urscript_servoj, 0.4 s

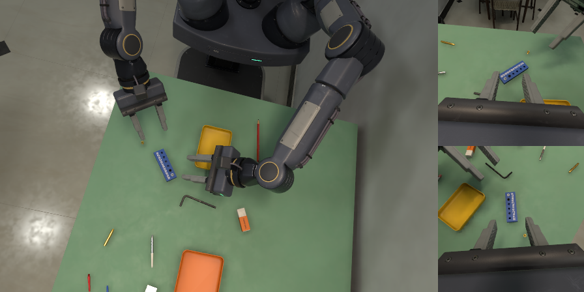R joints 19 21 11 111 19 18 113, 528 -215 903, 53 37 -77, 57 -82 0, 50. L joints -13 65 2 52 34 64 84, 610 -105 901, -9 -79 -61, -100 10 2, 40. Torso joints 444. Camera 796 -132 1655, -32 11 -94, -13 98 16
servoj([0.3265, 0.3703, 0.1868, 1.9345, 0.3336, 0.3196, 1.9758]) # right
rq_move(139) # right
servoj([-0.2195, 1.1407, 0.0421, 0.9127, 0.5957, 1.1201, 1.4631]) # left
rq_move(163) # left
set_torso([0.444])

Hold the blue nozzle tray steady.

halt
